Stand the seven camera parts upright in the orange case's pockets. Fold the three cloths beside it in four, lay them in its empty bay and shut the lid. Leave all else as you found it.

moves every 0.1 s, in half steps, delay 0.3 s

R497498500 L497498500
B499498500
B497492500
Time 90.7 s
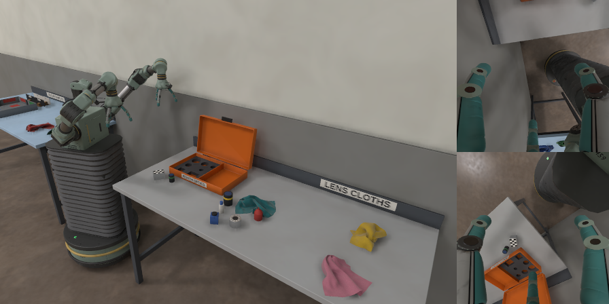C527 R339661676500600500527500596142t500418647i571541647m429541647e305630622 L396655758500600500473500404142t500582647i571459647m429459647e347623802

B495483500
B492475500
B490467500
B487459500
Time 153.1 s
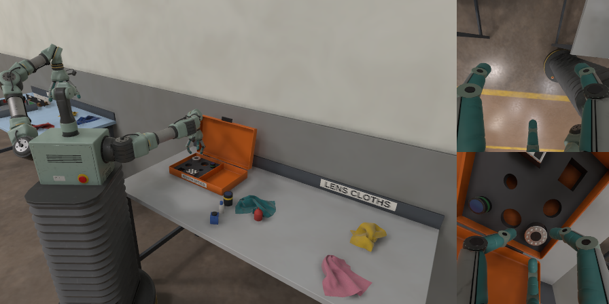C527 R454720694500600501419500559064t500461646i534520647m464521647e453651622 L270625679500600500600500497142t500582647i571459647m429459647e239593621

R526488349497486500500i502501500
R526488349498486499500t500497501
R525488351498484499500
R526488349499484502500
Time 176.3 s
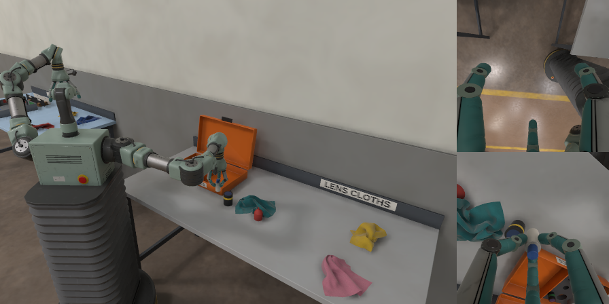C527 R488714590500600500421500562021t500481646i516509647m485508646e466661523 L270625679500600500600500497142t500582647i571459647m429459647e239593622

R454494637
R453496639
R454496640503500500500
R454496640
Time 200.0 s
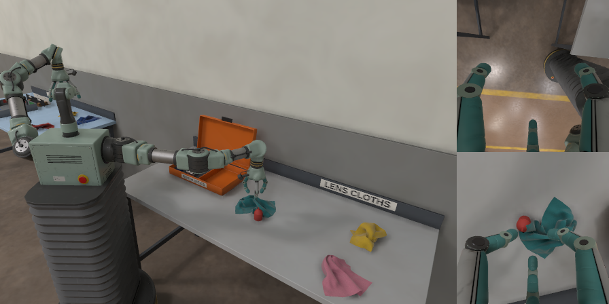C527 R537714558500600501503499600057t500463646i532518647m468518647e471654533 L270625679500600500600500497142t500582647i571459647m429459647e239593622

R499520494
hold
hold
R497498498
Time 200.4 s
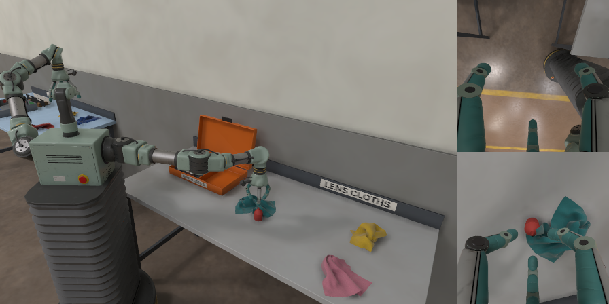C527 R539719555500600500505500600057t500463646i532518647m468518647e471657534 L270625679500600500600500497142t500582647i571459647m429459647e239593622

hold
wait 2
R501506496500496500500
R502516494500492500500
R507530491500488500500
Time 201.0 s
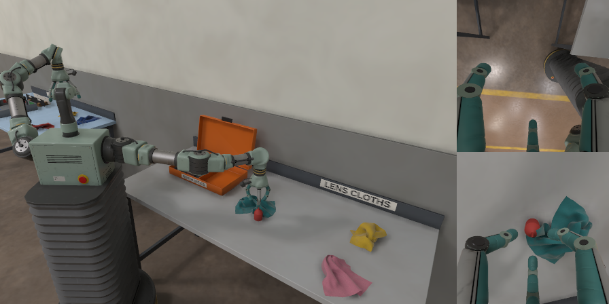C527 R538720555500600500505500600057t500463646i532518647m468518647e471657534 L270625679500600500600500497142t500582647i571459647m429459647e239593622

R509542489500484500500
R509546489500484500500
R507546491500486500500
R503542493
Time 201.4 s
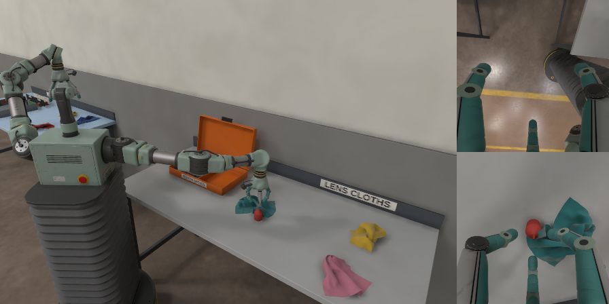C527 R539723554500600500501500600057t500463646i532518647m468518647e471658535 L270625679500600500600500497142t500582647i571459647m429459647e239593622

R501538496
R500536497
R498536499
R498534499
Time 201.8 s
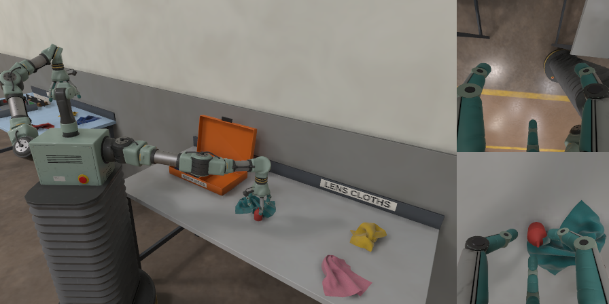C527 R541732553500600500494500600057t500463646i532518647m468518647e472663540 L270625679500600500600500497142t500582647i571459647m429459647e239593622

R497528498
R497518498
R496508499501498498500
hold
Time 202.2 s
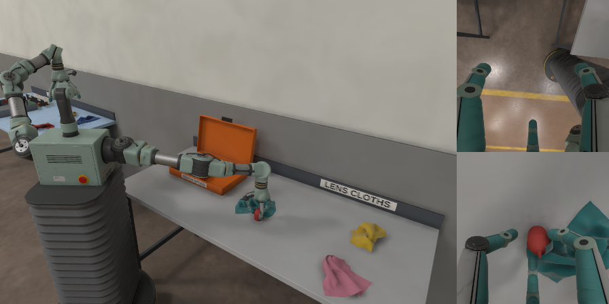C527 R541738553500600500494500600057t500463646i532518647m468518647e473666542 L270625679500600500600500497142t500582647i571459647m429459647e239593621

Rt500503500i496498500m504498500
R497496498t500504500m505498500
Rt500504500i496498500m505498500
Rt500504500i496498500m505497500
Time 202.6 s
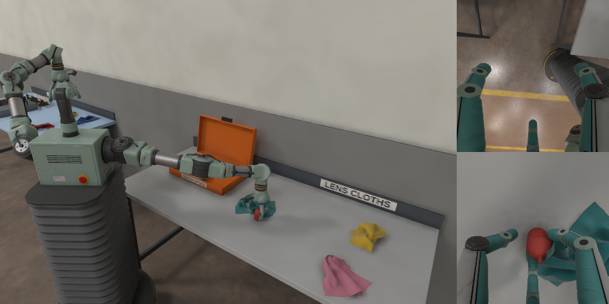C527 R541739553500600500493500600057t500463646i531518647m468518647e472667542 L270625679500600500600500497142t500582647i571459647m429459647e239593621

Rt500504500i496497500m504497500
Rt500504501i499500500m505497500
Rt500504501i500501500m505497500
Rt500504500m502500499
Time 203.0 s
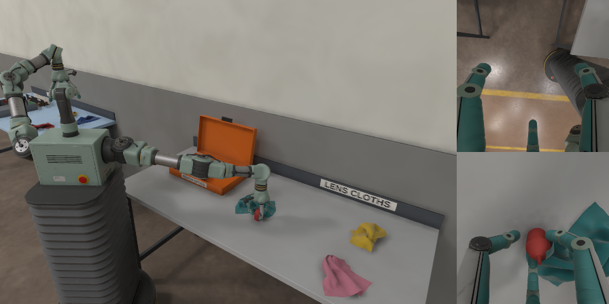C527 R541739553500600500493500600047t500468646i528516647m473516647e472667542 L270625679500600500600500497142t500582647i571459647m429459647e239593621

Rt500506499
Rt500506499
Rt500505500
Rt500504500
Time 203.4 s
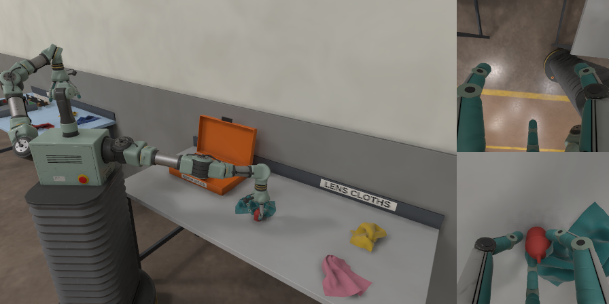C527 R541739553500600500493500600042t500474647i529516647m475514647e472667542 L270625679500600500600500497142t500582647i571459647m429459647e239593621

Rt500504500
Rt500504500
Rt500501500i496498499m503498500
Rt500505498i491494497m508495498
Rt500505497i490494497m509495497
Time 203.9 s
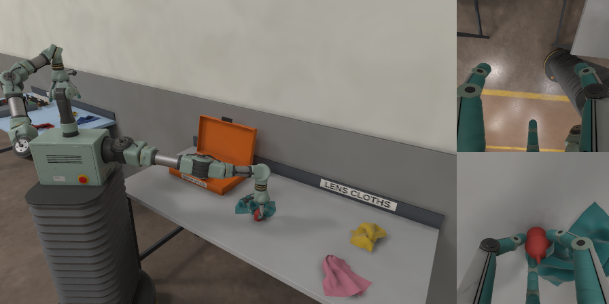C527 R541739553500600500493500600039t500480646i528517647m475515647e472667542 L270625679500600500600500497142t500582647i571459647m429459647e239593622

Rt500507497i489494496m510495496
Rt500508497i488493496m511494496
Rt500509496i486492495m513493495
hold
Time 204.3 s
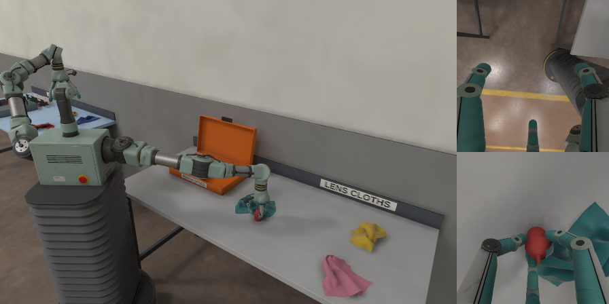C527 R541739553500600500493500600036t500481646i527516647m476514647e472667542 L270625679500600500600500497142t500582647i571459647m429459647e239593622

hold
Rt500509496i486492495
R497492498i485492494m514493494
R495484493i485491494m514492494
R496474489t500510496
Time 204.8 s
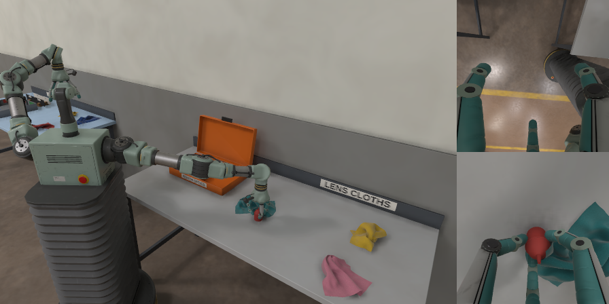C527 R541739553500600500493500600035t500482646i527515647m476513646e472667542 L270625679500600500600500497142t500582647i571459647m429459647e239593621

R494464485i484491494m515492494
R494456485e499484482
R492448491500498500500e495482478
R490438500500494500500t500511495
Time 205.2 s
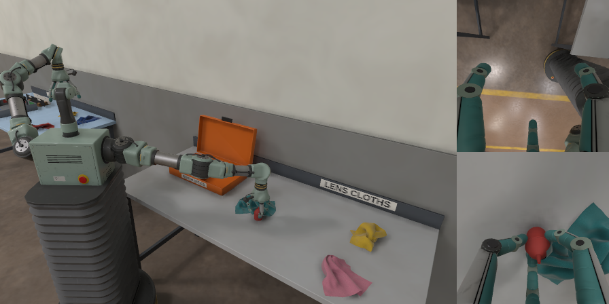C527 R541737552500600500493500600035t500482646i527515646m476513646e472666541 L270625679500600500600500497142t500582647i571459647m429459647e239593621

R487426510500488500500
R482416519500484500500
R480410525500482500500
R481416523500484500500i482490493m516491493
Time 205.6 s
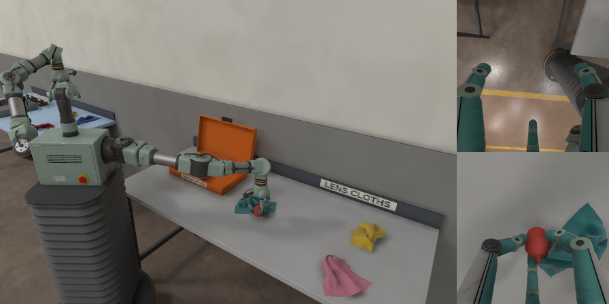C527 R540728552500600500490500600035t500482646i527515646m476513646e471661536 L270625679500600500600500497142t500582647i571459647m429459647e239593622

R485434519500488500500t500512495m517491493
R490456512500492500500
hold
hold
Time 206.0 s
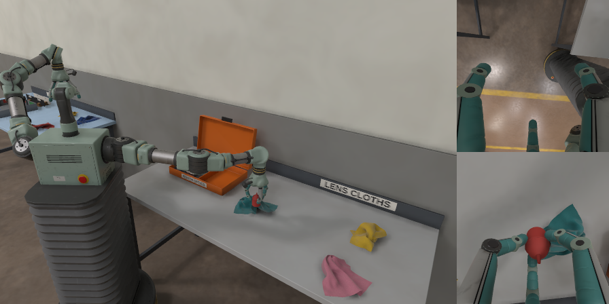C527 R538717555500600500482500598035t500482646i527515646m476513646e471656533 L270625679500600500600500497142t500582647i571459647m429459647e239593622

hold
hold
hold
hold
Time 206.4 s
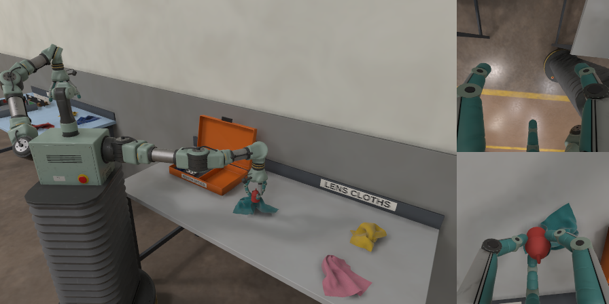C527 R537713556500600500480500598035t500482646i527515646m476513646e470653532 L270625679500600500600500497142t500582647i571459647m429459647e239593622

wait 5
R496496499500498500500
R491496505
R485496516500496500500
R473496534500494500500
R458496553500492500500
R442496576500488500500e494510485
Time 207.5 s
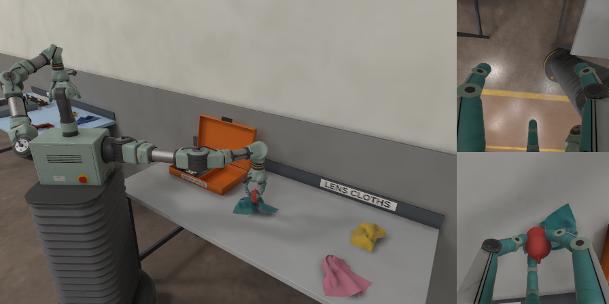C527 R536713557500600500479500598035t500482646i527515646m476513646e470653532 L270625679500600500600500497142t500582647i571459647m429459647e239593622

R428494593500486500500
R419494607502484501500
R414496611502482501500
R412496614502482501500
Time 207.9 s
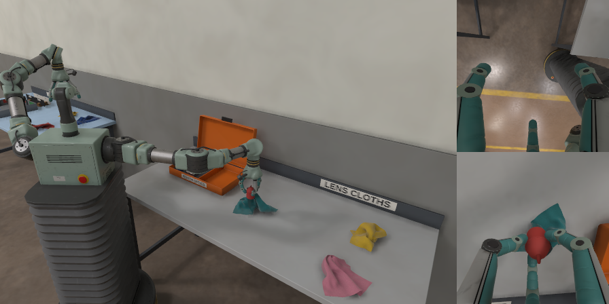C527 R529713568500600500474501596035t500482646i527515646m476513646e469654529 L270625679500600500600500497142t500582647i571459647m429459647e239593622

R413496615502482501500
R413496615500482500500
R413496615500482500500e517510552
R412496614500482500500
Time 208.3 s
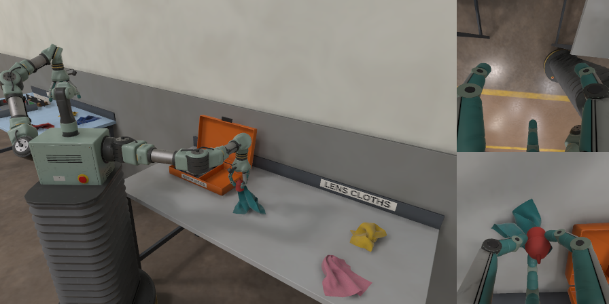C527 R517713583500600500466500594035t500482646i527515646m476513646e470654530 L270625679500600500600500497142t500582647i571459647m429459647e239593622

R412496614502482501500
R412496614502482501500
R413496615502482501500
R413496615502482501500
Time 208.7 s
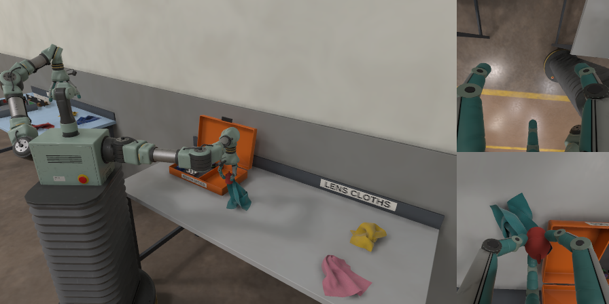C527 R503713603501600499456501590035t500482646i527515646m476513646e473655540 L270625679500600500600500497142t500582647i571459647m429459647e239593621

R413496615500482500500
R412496614500480500500
R413496612500480500500
R412496614502482501500
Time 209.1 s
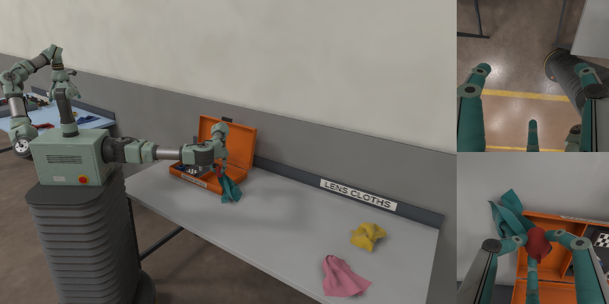C527 R489713622500600500447500585035t500482646i527515646m476513646e475655553 L270625679500600500600500497142t500582647i571459647m429459647e239593621

R413496615502482501500
R413496615502482501500e488500621
R413496615502482501500e481496623 Le502498504
R413494615503482500500
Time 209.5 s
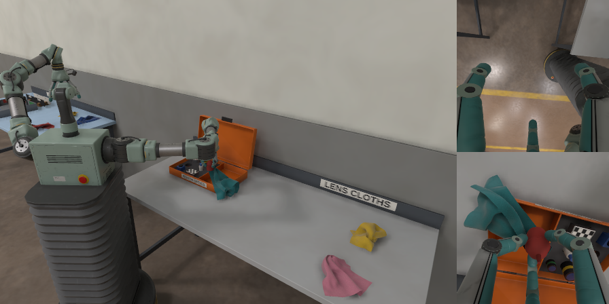C527 R478713637500600500440500580035t500482646i527515646m476513646e475655565 L270625679500600500600500497142t500582647i571459647m429459647e239593621

R413494615501482498500
R413496612501482498500
R413496612500482500500
R414496611502482501500
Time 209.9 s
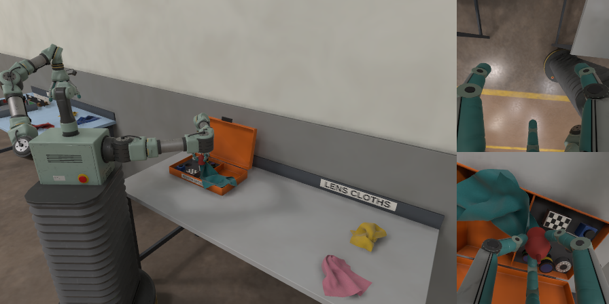C527 R463713658500600500432500573035t500482646i527515646m476513646e472655588 L270625679500600500600500497142t500582647i571459647m429459647e239593621

R417496607502482501500
R427500595503484500500
R438506578501486498500
R459520552
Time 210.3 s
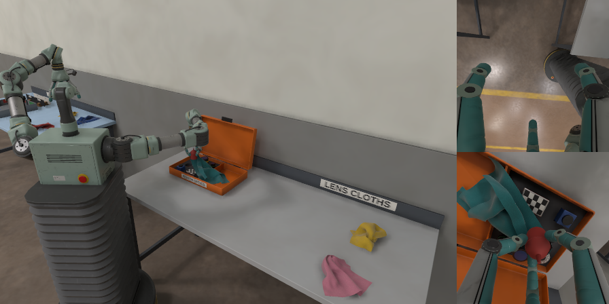C527 R450713676499600500425500566035t500482646i527515646m476513646e464655606 L270625679500600500600500497142t500582647i571459647m429459647e239592621

R475532528
R488544511
R495548503
R497550500
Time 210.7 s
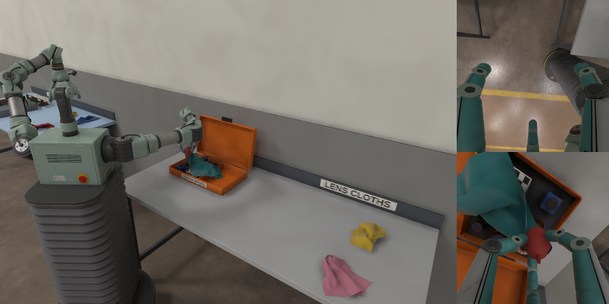C527 R442716686500600500421500561035t500482646i527515646m476513646e457657617 L270625679500600500600500497142t500582647i571459647m429459647e239592621

R497550498
R497544498
R498536496
R498522496
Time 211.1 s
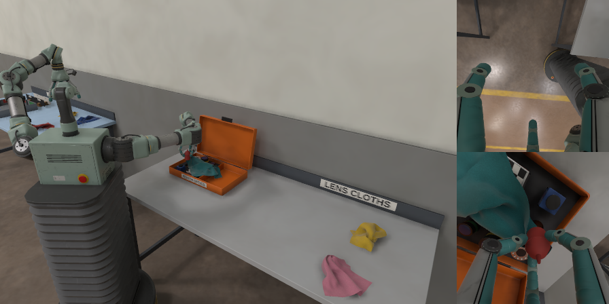C527 R442723687500600500421500561035t500482646i527515646m476513646e457660618 L270625679500600500600500497142t500582647i571459647m429459647e239592621

hold
hold
R498498499
hold
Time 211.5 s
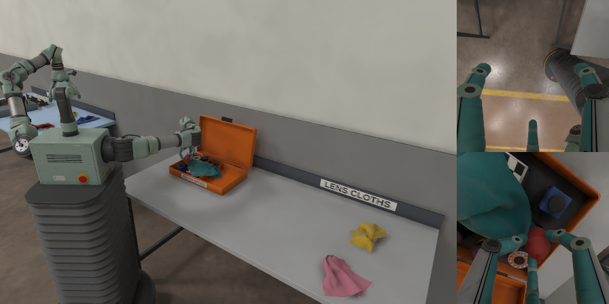C527 R442729687500600500421500561035t500482646i527515646m476513646e456663617 L270625679500600500600500497142t500582647i571459647m429459647e239592621

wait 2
R499486494
R499474492
R500454487
R499438482
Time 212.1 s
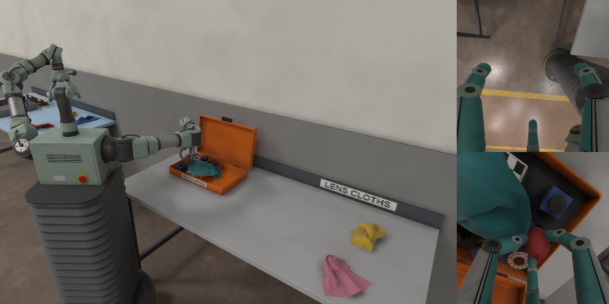C527 R442729687500600500421500561035t500482646i527515646m476513646e456663618 L270625679500600500600500497142t500582647i571459647m429459647e239592621

R501426480
R500422477
R501422473
R501424467
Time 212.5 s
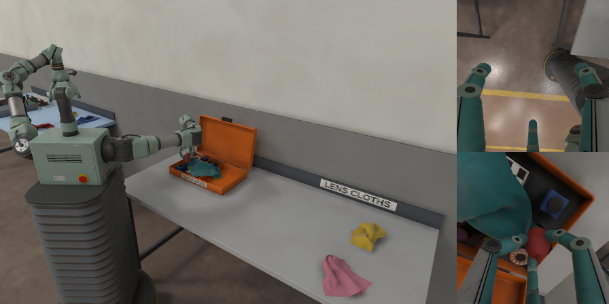C527 R442723685500600500421500561035t500482646i527515646m476513646e458660615 L270625679500600500600500497142t500582647i571459647m429459647e239592621

R502430453500494500500
R502436440500486500500
R502444427500480500500
R504452418500476500500
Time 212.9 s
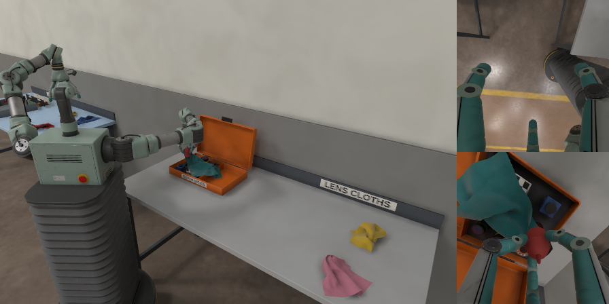C527 R443711681500600500421500561035t500482646i527515646m476513646e461654612 L270625679500600500600500497142t500582647i571459647m429459647e239592621

R503460413497474500500
R504464408497474500500
R502464407497474500500
R502466407500474500500
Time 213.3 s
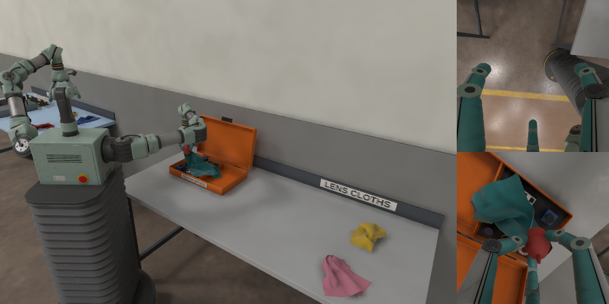C527 R443703671500600501415500553035t500482646i527515646m476513646e466651602 L270625679500600500600500497142t500582647i571459647m429459647e239592621

R502466407500474500500
R504468406500474500500
R505470407500474500500
R508472407500474500500
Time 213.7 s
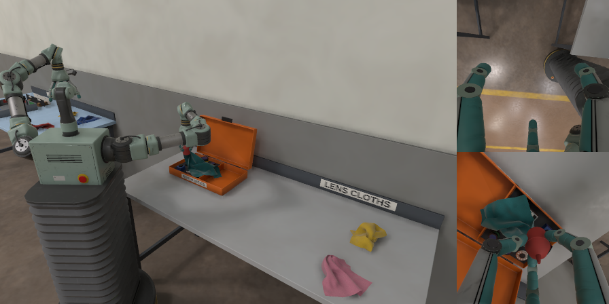C527 R444698657500600500408500540035t500482646i527515646m476513646e471650590 L270625679500600500600500497142t500582647i571459647m429459647e239592621

R511476403497474500500
R514478399497474500500
R520484395498474499500
R522488392500474500500
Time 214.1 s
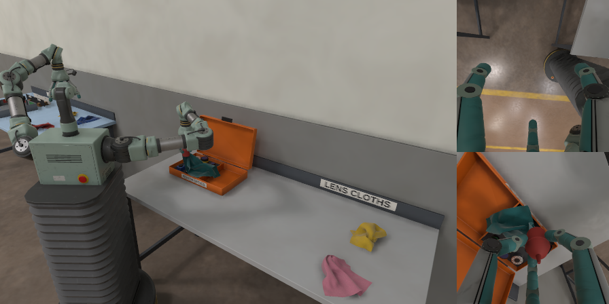C527 R445694642500600501404500527035t500482646i527515646m476513646e474651578 L270625679500600500600500497142t500582647i571459647m429459647e239592621

R526492390500472500500e503530400
R529494390500474500500e496534399
R529496390500474500500e492532398
R528498392497474500500e488524396
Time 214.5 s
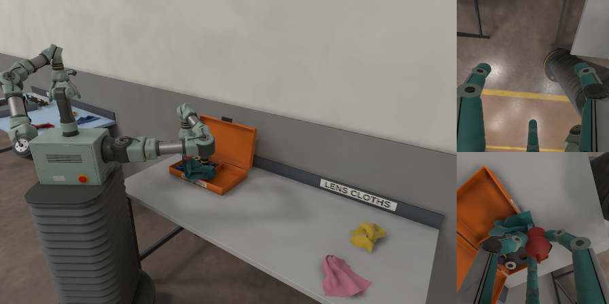C527 R449692626500600500401500513035t500482646i527515646m476513646e475654562 L270625679500600500600500497142t500582647i571459647m429459647e239593621

R527498396497474500500e484508392
R525498402498476499500e478492393
R520496421500482500500e477484413
R513494442500486500500e481484434
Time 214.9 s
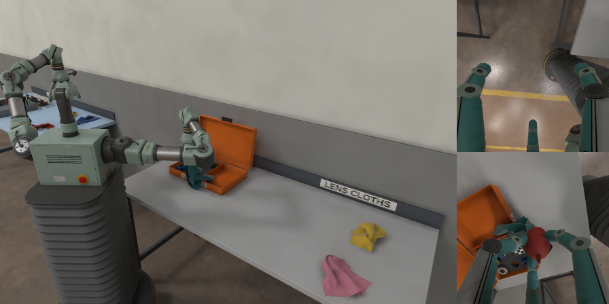C527 R454691610500600500400500499035t500482646i527515646m476513646e474658545 L271625679500600500600500497142t500582647i571459647m429459647e239593621

R507494465
R502496481498496499500
hold
hold
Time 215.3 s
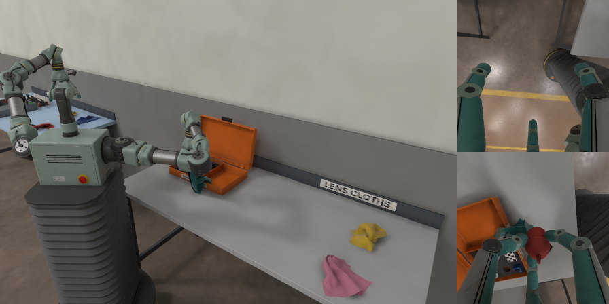C527 R457691598500600500401500489035t500482646i527515646m476513646e470657533 L270625679500600500600500497142t500582647i571459647m429459647e239593621

hold
hold
hold
R505498491500498500500
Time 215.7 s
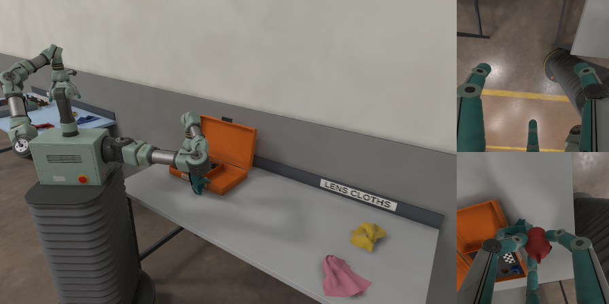C527 R458691596500600500401500488035t500482646i527515646m476513646e470656532 L270625679500600500600500497142t500582647i571459647m429459647e239593621

R514500483500496500500
R532502464502492501500
R547502445502488501500
R559504429503486500500
R565506422501484498500
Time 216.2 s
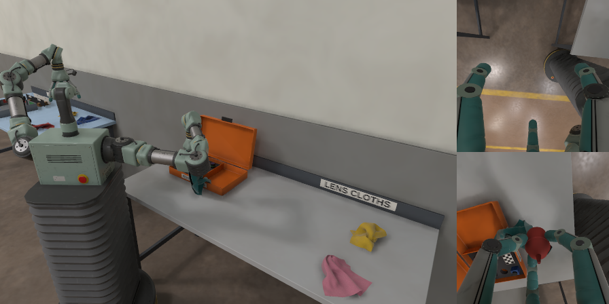C527 R460692595500600499401500486035t500482646i527515646m476513646e469656529 L270625679500600500600500497142t500582647i571459647m429459647e239593621

R571510418501482498500
R574516421500482500500e460492432
R571524427500484500500e466496447
R569530432498488499500e471502456
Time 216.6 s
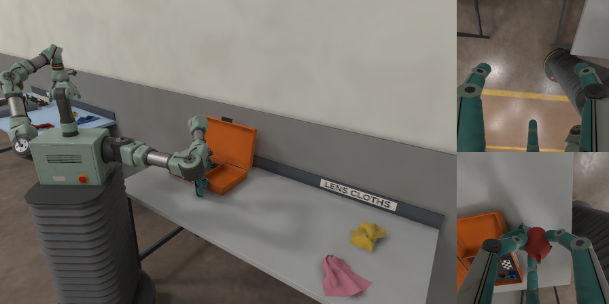C527 R469693584500600501402500478035t500482646i527515646m476513646e463654516 L270625679500600500600500497142t500582647i571459647m429459647e239593621

R567536438500490497500
R565542442
R564546446501494498500
R561550449
